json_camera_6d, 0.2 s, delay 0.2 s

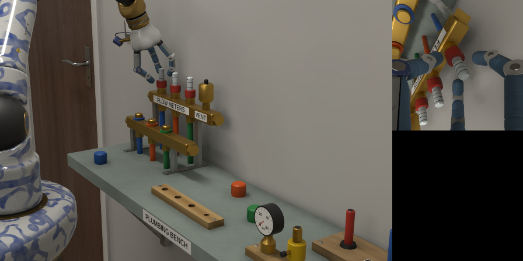R -102 -161 1691, 33 82 47, 75 -53 40, 46, tips 0 -31 147, 27 15 147, -26 16 146. Base. Camera 541, 0 -96 -28
{"arm": {"position": [-0.102, -0.161, 1.691], "rotation": [-0.577, -0.222, 0.786, 0.748, -0.529, 0.400], "gripper": 0.046, "thumb": [0.000, -0.031, 0.147], "index": [0.027, 0.015, 0.147], "middle": [-0.026, 0.016, 0.146]}, "base": [0.000, 0.000, 0.000]}

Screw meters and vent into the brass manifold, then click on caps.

{"arm": {"position": [-0.097, -0.135, 1.704], "rotation": [-0.606, -0.205, 0.769, 0.726, -0.538, 0.429], "gripper": 0.046, "thumb": [0.000, -0.031, 0.147], "index": [0.027, 0.015, 0.147], "middle": [-0.027, 0.016, 0.146]}, "base": [0.000, 0.000, 0.000]}
